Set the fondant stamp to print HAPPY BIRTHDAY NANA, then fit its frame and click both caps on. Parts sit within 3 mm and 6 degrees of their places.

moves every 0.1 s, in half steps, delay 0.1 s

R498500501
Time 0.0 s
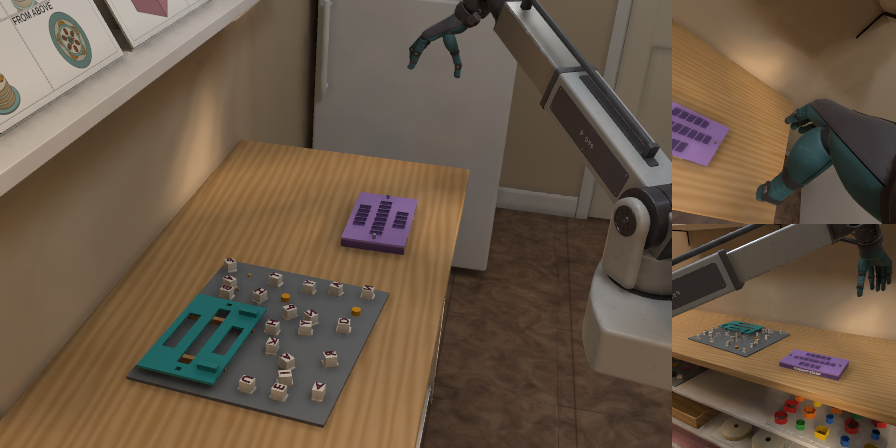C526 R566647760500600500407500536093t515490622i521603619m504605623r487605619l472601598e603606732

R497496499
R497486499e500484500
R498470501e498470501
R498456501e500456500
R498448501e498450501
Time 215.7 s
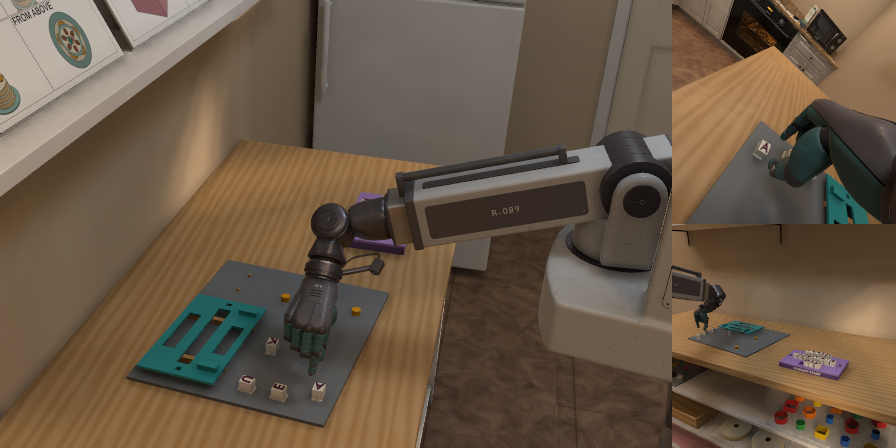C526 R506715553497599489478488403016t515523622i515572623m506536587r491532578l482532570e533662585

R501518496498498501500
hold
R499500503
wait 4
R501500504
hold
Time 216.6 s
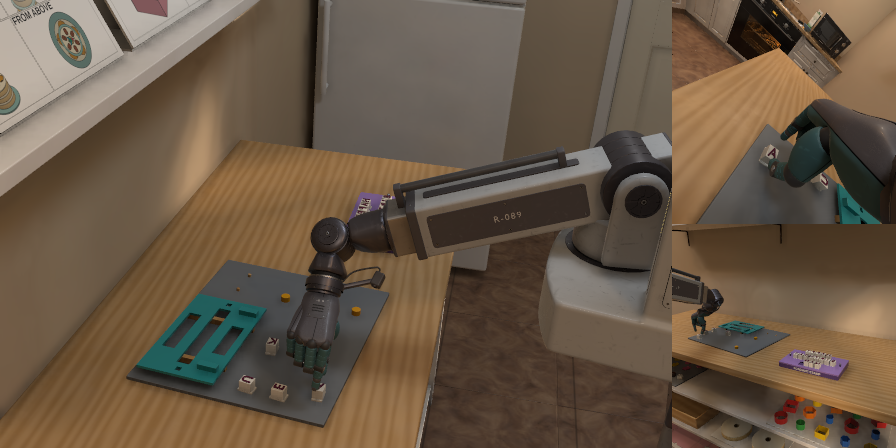C526 R506718552497599488480488403016t515523622i515572623m506536587r491532578l482532570e533664585

hold
hold
R495506504t500503500i500495500
R492514503t500505500i500493499
R494520502i500493499
R499520503t500504500
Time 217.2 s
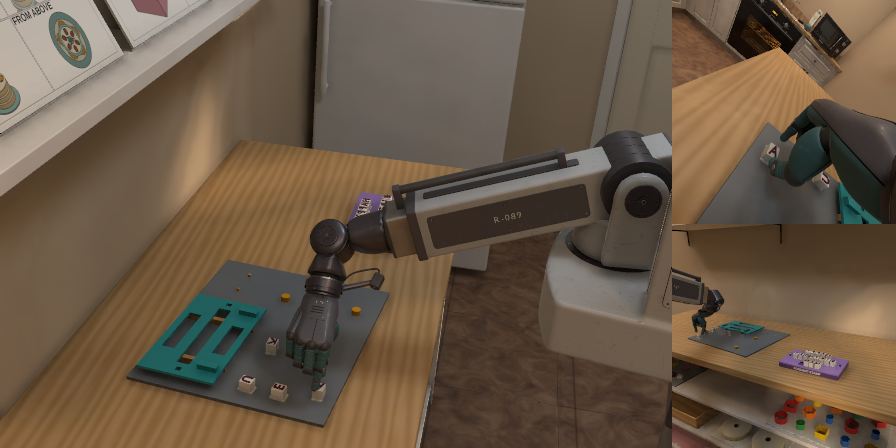C526 R506720552497599488480488403010t515526622i515566623m506536587r491532578l482532570e532666585

R499518503t500504500i500500501
R499512503t500504500
R499506503t500499500i500499500
Ri501497500
Rt500504499
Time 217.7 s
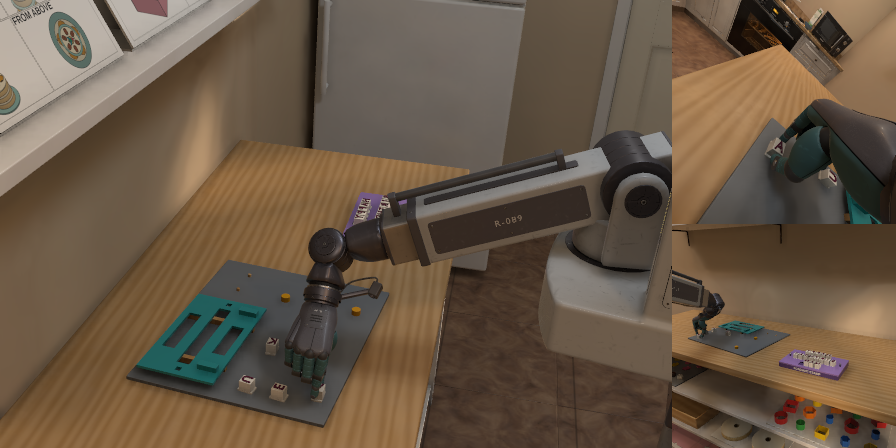C526 R506724552497599488479488403006t515529622i515565623m506536587r491532578l482532570e532668585

Rt501510498i501493499m500498496r500499496l501500497
Rt501511497i501493498l502499496
Rt501510497i501491498m500498496r500499496
R499496503i501490498m500498496r500499496l502499496
R499482503m500498496r500499496l501499496
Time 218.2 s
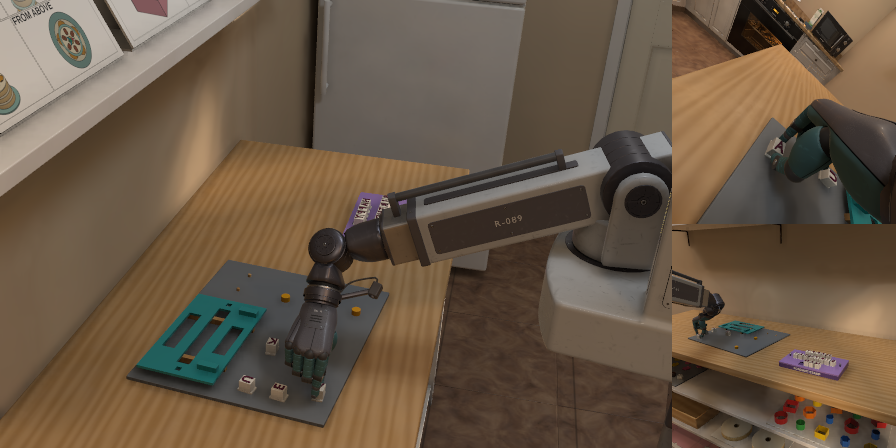C526 R506724552497599488479488403003t515532622i516564622m506534582r492530574l483531566e532668585

R498464507m500499496r500499496l501499496
R493448528500506500500i501491498m500499496r500499496l501500496
R486446556500514500500m500499496r500499496l501500497
R482456587500522500500m500499496r500499496l501500497
R480470611500528500500m501499496r500499496
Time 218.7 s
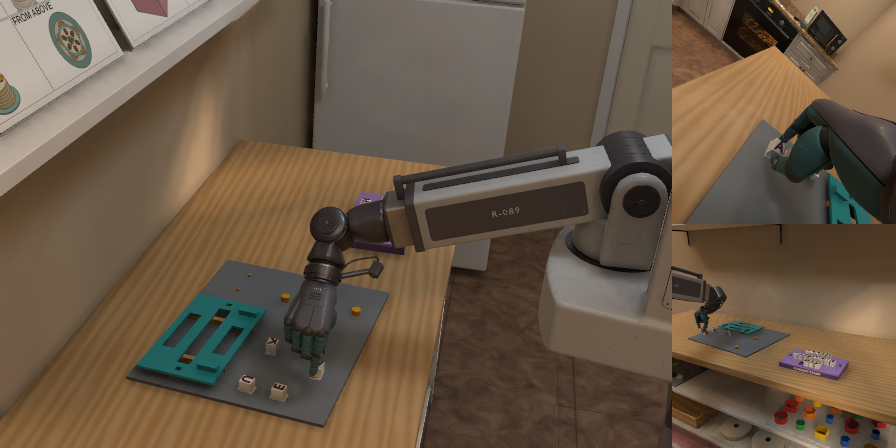C526 R504713560496599488473488404002t515531622i516563622m506532576r492529569l484530560e533659593

R487484624499532498500
R495492629500532500500m500500497r500500497l500501499
R504498630502530499500
R511500632502532499500
R520502633502532499500t500510497m500501498r500501497
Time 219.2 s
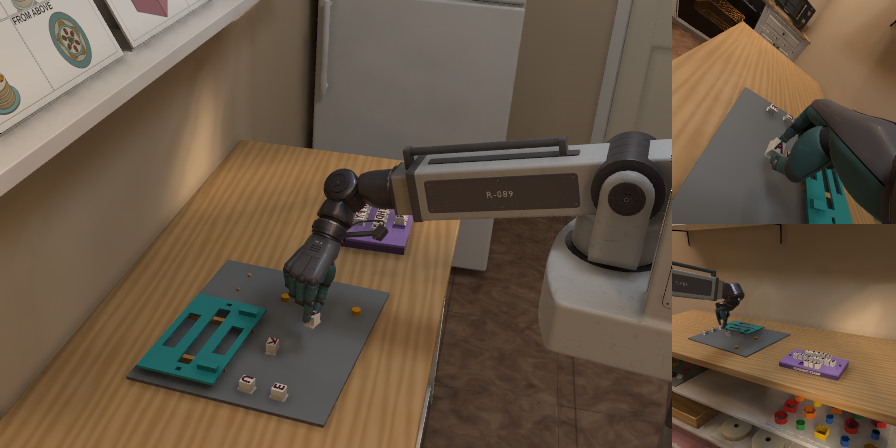C526 R502709593494599489448487416002t515531622i516564622m507532572r492528565l483531557e540657617

R528502632502532499500
R535502628502532499500
R541502626502532499500
R547502625502532499500
R550502622502534499500
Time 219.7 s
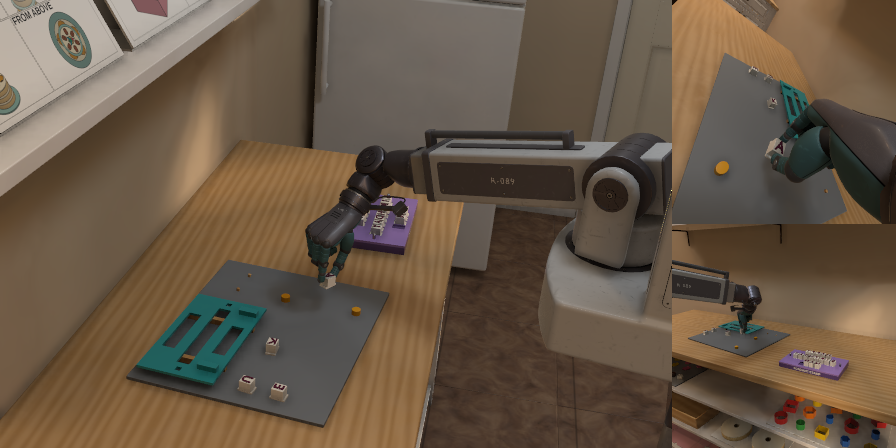C526 R511709626490599491426487435002t514531622i516564622m507533570r493529564l483531557e554657639

R556502620502536499500
R561502616502536499500
R567502614501538497500
R570502613501540497500
R573502610502542499500
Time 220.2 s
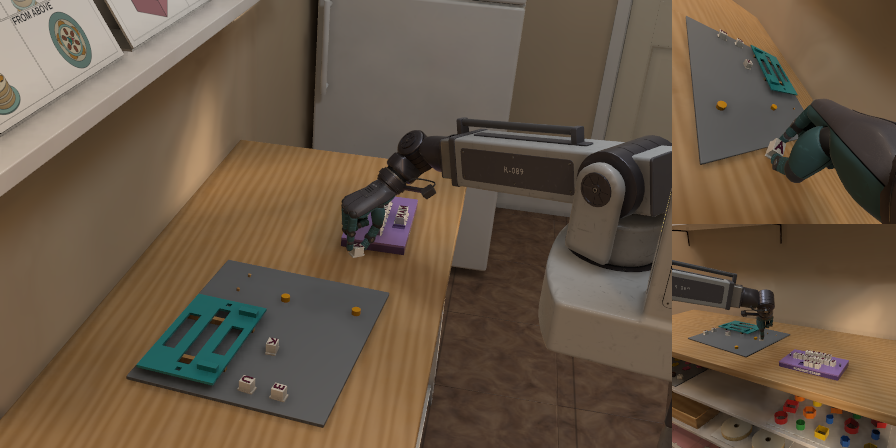C526 R527709657488599494408487463002t514531622i516564622m507533570r493529564l483531557e573657656

R575502607502544499500
R567502610501544497500
R556502614501542497500
R542504610501536497500
R532506601504530499500
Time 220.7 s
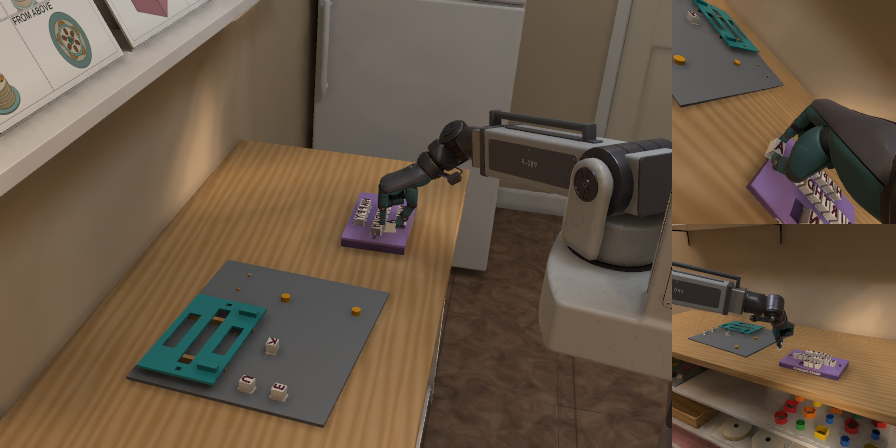C526 R544709687487599499401487500002t514531622i516564622m507533570r493529564l483531557e588657671

R522510586504526499500
R516514569502522499500
R511520547502514499500
R506520528502508499500
R500514513
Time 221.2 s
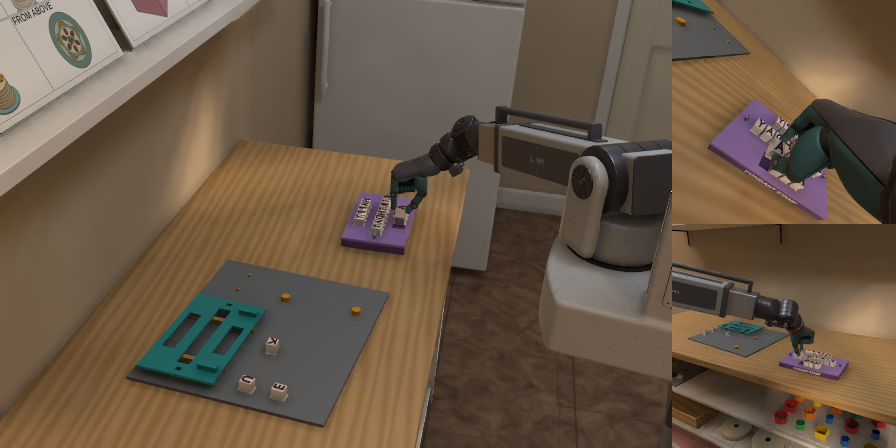C526 R549713705487599502402487518002t514531622i516564622m507533570r493529564l483531557e592660680

Rt502509497
hold
hold
hold
hold
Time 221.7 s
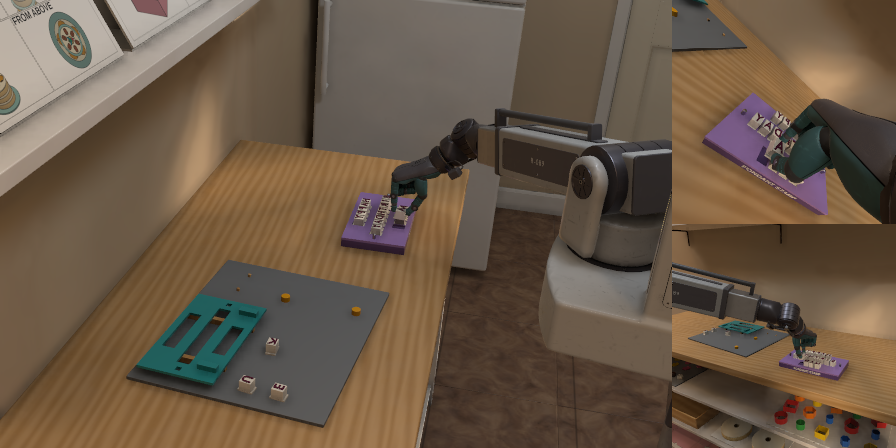C526 R550714706488599503403487519002t515531622i516564622m507533570r493529564l483531557e592661680

R497500499
hold
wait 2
R498506501498502494500
R496512501496504489500
R496518501
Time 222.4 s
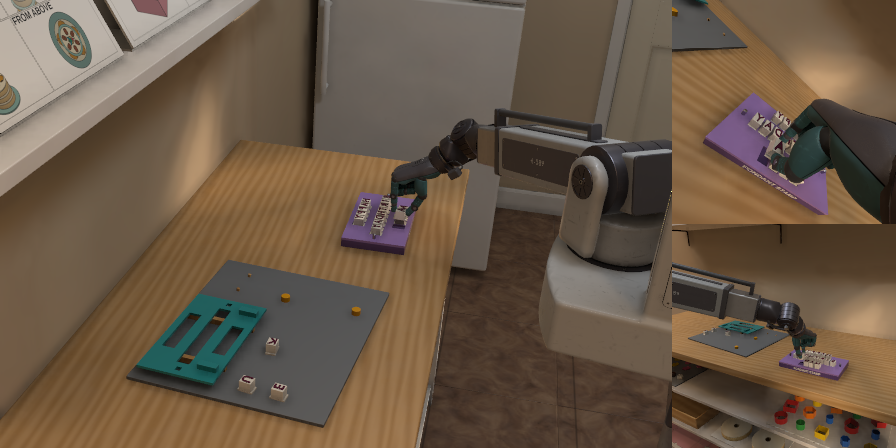C526 R550715706490600502402490520002t515531622i516564622m507533570r493529564l483531557e590661680

R496520501
R498520501
R498516501
R500514500
R500512500
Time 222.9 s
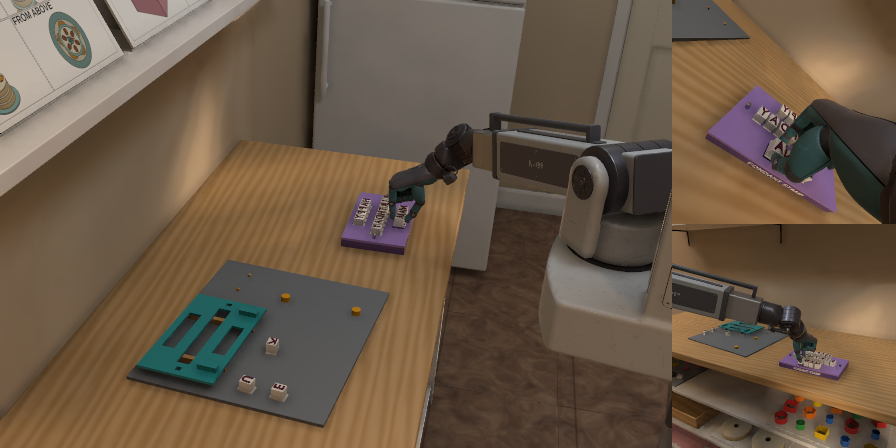C526 R549719706493600501402492520002t515531622i516564622m507533570r493529564l483531557e589665681

R497508499
R498506501
R498504501
hold
hold
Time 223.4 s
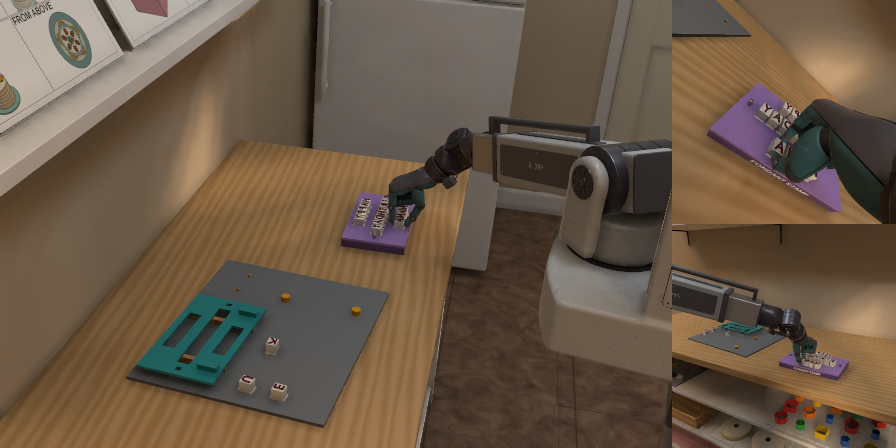C526 R549721706493600501402492521002t515532621i515564622m507533570r493529564l483531557e589666681

R498500501t500504499i500495499r500500499
R498498501t500501500i500501500r500499500l499500500
Rt500499500r499500500l499500500
R498498501498500501500r500501500l501500500
Rt500499500i500501500r500501500l501500500
R498496501t500499500
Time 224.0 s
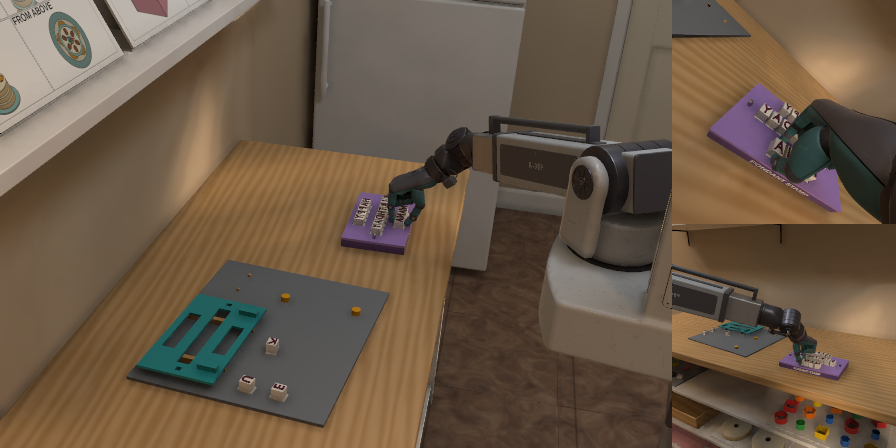C526 R549721706492600501402492521004t515530622i515566623m507533570r492529564l483531556e589665681

R498492501t500496500i500505500
R498486501i500504500
R499478498t501495500m500501505r500500505l500499504
R499474498t500497500m500501510r499500506l500501509
R498474501t500498500i499501500m500500510r499500504l500500507
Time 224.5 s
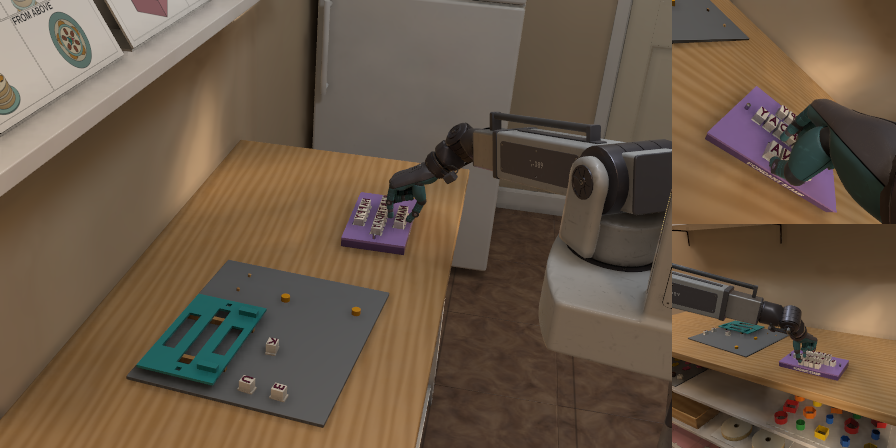C526 R549717706492600501402492521012t515525622i515570623m507533573r493529567l483530559e590662681

R496476501i500501500m499502509r499500506l500500506
R498486501t500499500m499503505r500500505l500501507
Ri500501500m499503505r500500504
Rr500501503l500502504
hold
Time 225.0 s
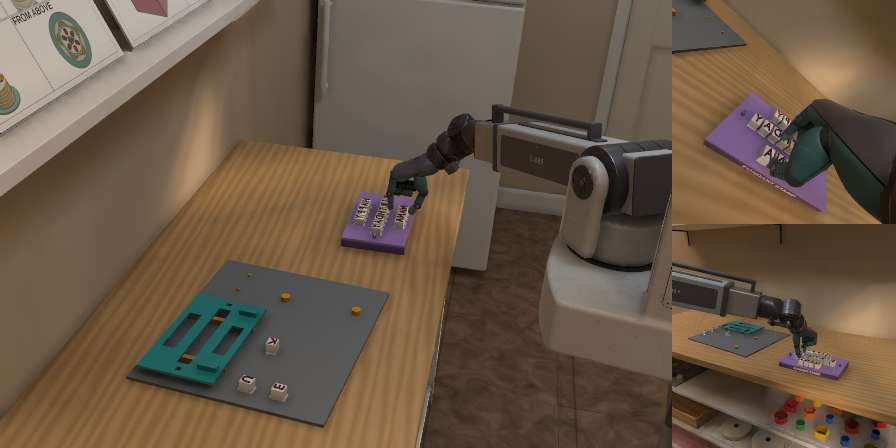C526 R549713706492600501402492521015t515524622i515572623m506536585r492530576l482531569e590659681

Rm500500501
Rt500496501i500505501m500502504
Rt500486502i501515500m499512520
Rt500475501i503524498m498538534
Rt500473500i507525496m500559531r500501500
Rt500480498i506517496l500500501
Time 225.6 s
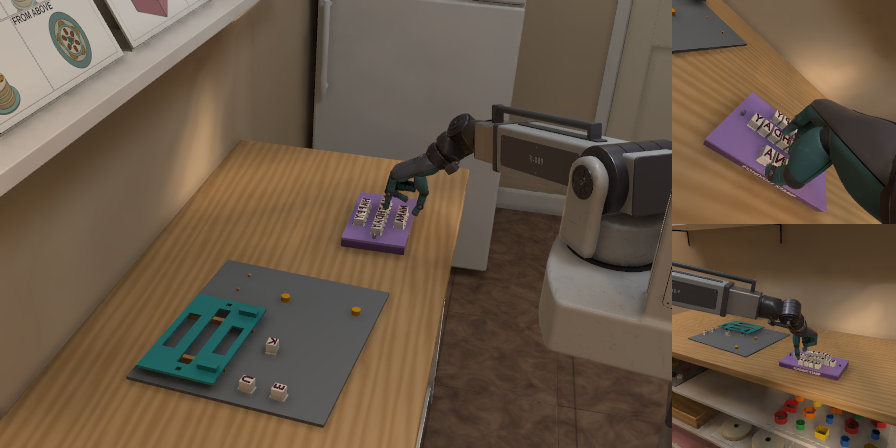C526 R549713706492600501402492521055t515505624i517591622m504560615r492531577l482532570e590659681

Ri505508498m502531503
Rm501515499
hold
B500501500
B499509500
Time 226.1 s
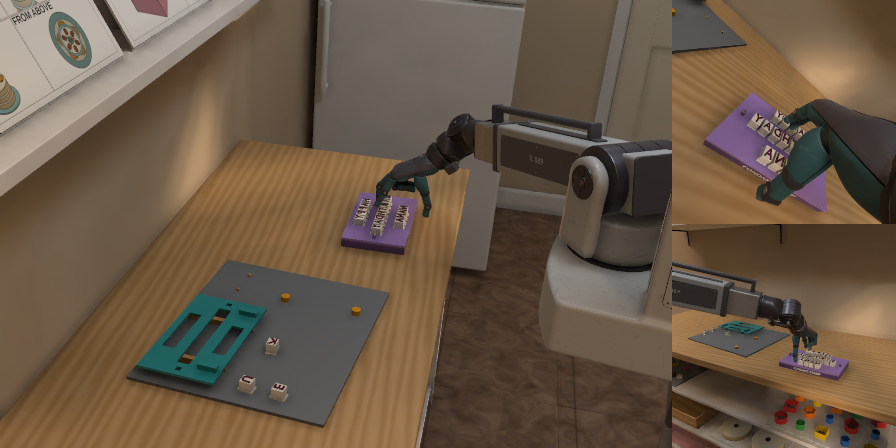C526 R549713706492600501402492521093t515490622i523603619m506605623r492532578l481532570e590659681

B496522500
R496498495 B494535500
B493542500
B493541500
B494532500
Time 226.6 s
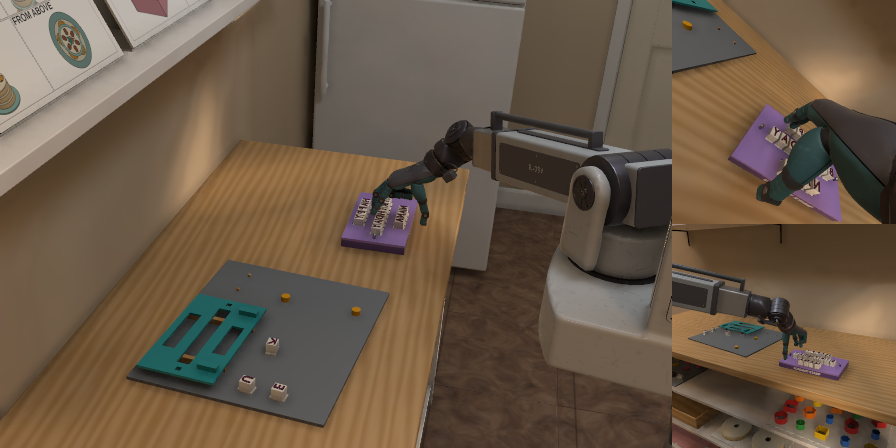C526 R546713690492600501402492521093t515490622i524603619m506605623r492532578l481532570e586659663

B496518500
R500504506497500499500
hold
hold
hold
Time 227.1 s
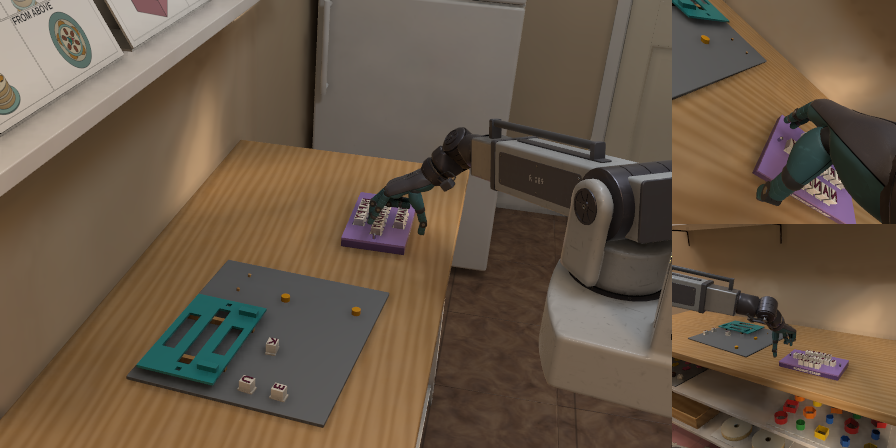C526 R545713684493600500402493521093t515490622i524603619m506605623r492532578l481532570e585659659

hold
hold
hold
R486490484500506500500t500503500i500498501m500498500
R471482461501514502500t500506500i500495502m500494500
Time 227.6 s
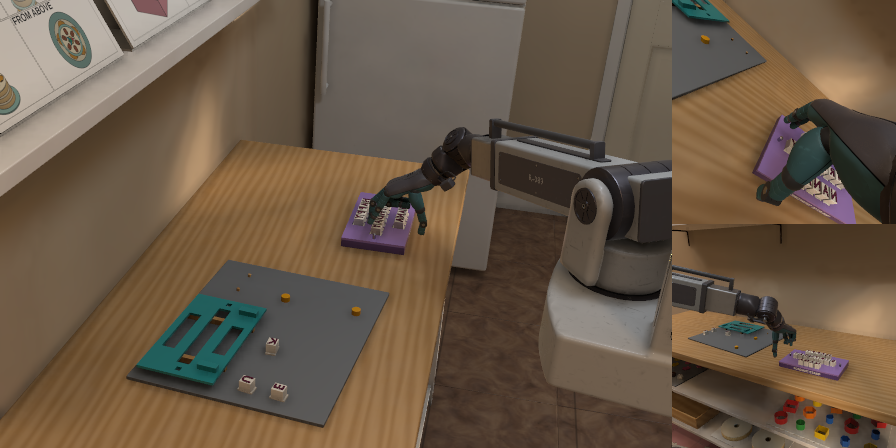C526 R545713684493600500403493521093t515490622i524603619m506605623r492532578l481532570e584658658

R451484435501524504500t500509500i500492502m500491500
R431490421503532503500t500510500i500491502m500490500
R405496430503536503500t500511500i500490502m500490500
R385500446503538503500t500511500i500492502m500489500
R379502446504538505500t500503500i500493501m500495500
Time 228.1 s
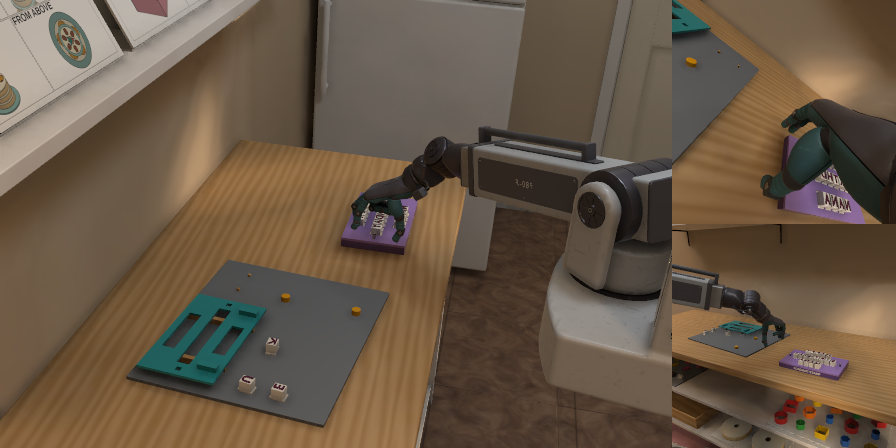C526 R527710667491600504411490546071t515505622i523591622m506591623r492532578l481532570e568656634

R383500434504536505500t500501500m500495500
R392500420504534505500t500501500
R401500408504534505500
R416500396501534504500t500501500i500499500m500498500
R428500388503534503500t500509499i500495500m500495499r500499498l501500498
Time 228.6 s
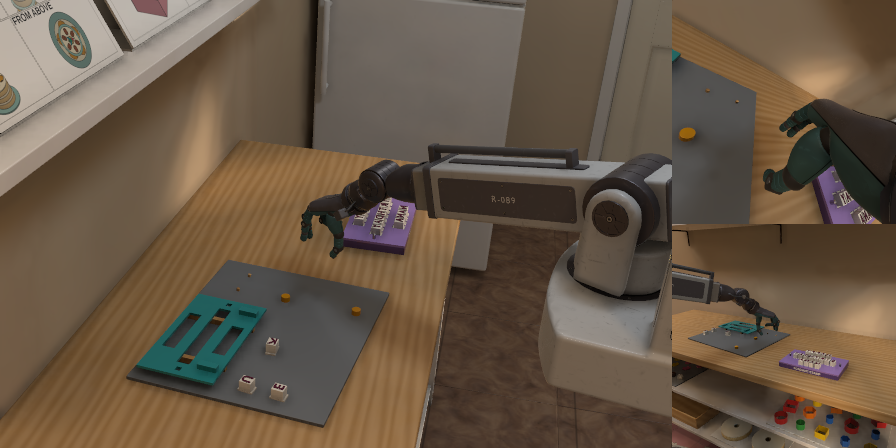C526 R499710647491599511431486571061t515509622i523585623m506585623r492532578l481532570e543657608

R445500382503534503500t500501500i500501500m501500500r499500500l501500500
R460500376503534503500i500501500m500502500
R480500373503536503500r500500501
R490502372503538501500i500501500
R476502379503540501500
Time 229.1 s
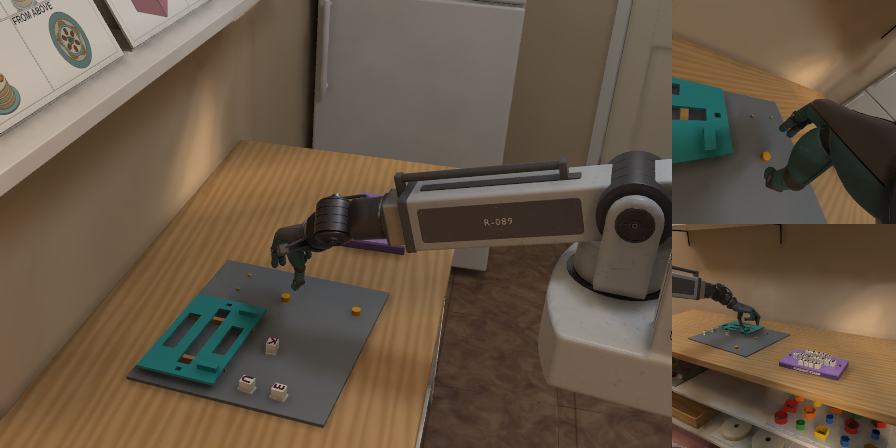C526 R488709614493598518457481588059t515510622i523584623m506585623r491531578l482532570e530659574

R454502385504542499500
R435502390504542499500
R423502394502540499500
R420504395501540497500
R422506396501540497500
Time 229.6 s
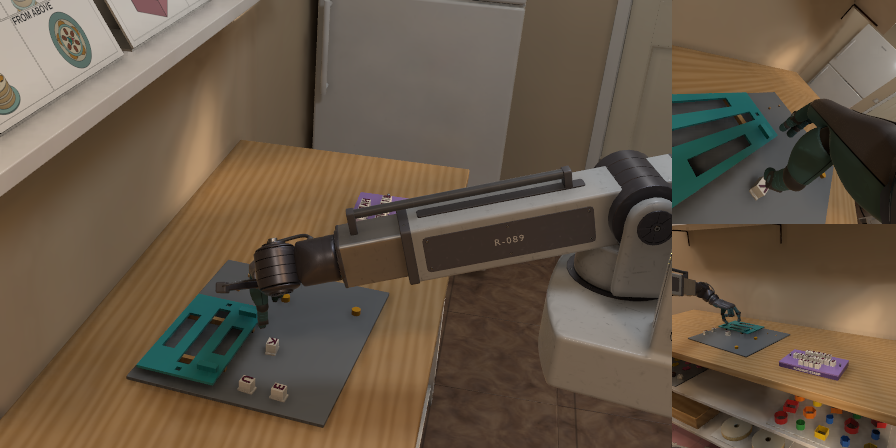C526 R475709583499597524492476597060t515510622i523585623m506585623r492531578l482532570e502661544

R428512407501536497500
R437518420501532497500
R451526439499526498500
R464530458499518498500
R479530476499510498500
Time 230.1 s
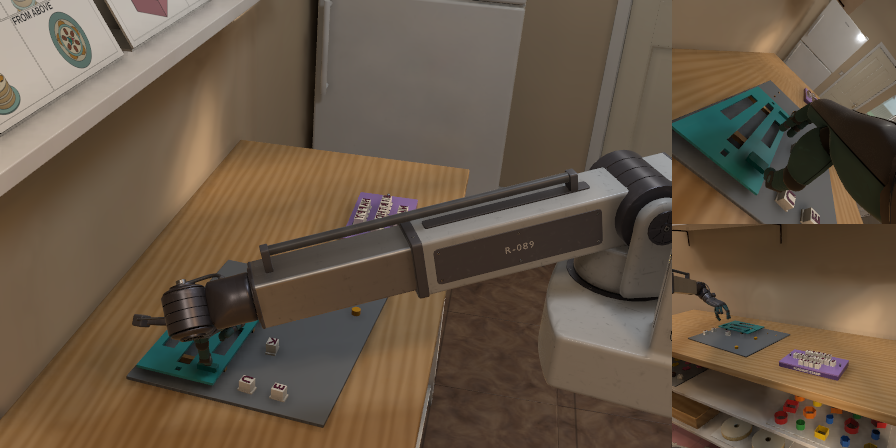C526 R459714561507596526519473594060t515510622i523585623m506585623r492531578l482532570e476668526

R490526489
R495516498497502499500
hold
hold
R501500504
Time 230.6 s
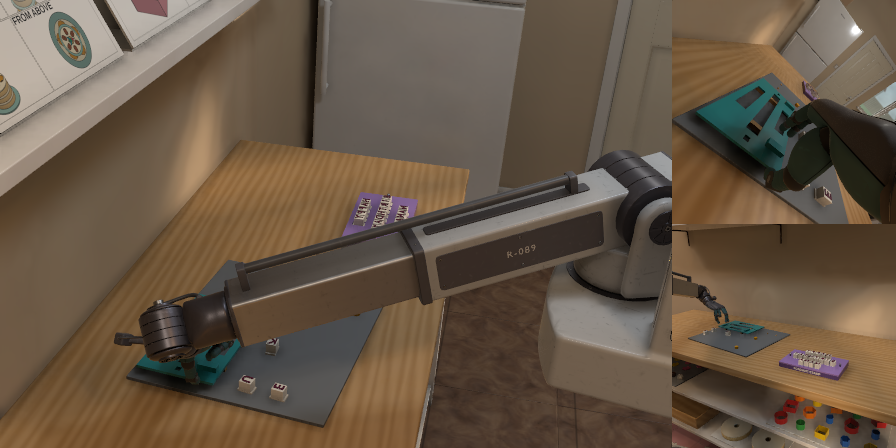C526 R457718558509596525522473594060t515510622i523585623m506585623r492531578l482532570e473671525

hold
hold
hold
R501500504
hold
hold
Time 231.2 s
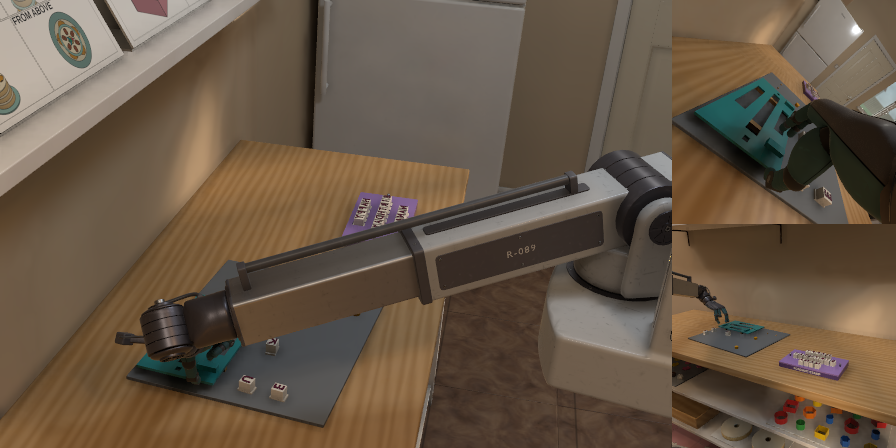C526 R457718559509596525522474594060t515510622i523585623m506585623r492531578l482532570e474671525

hold
R498508501t500503500i500498500m500497500
R497516499t500505500i500496500m500495500
R497520499501502502500
R498518501i500496500m500495500
R498514501500500500500i500496500m500495500
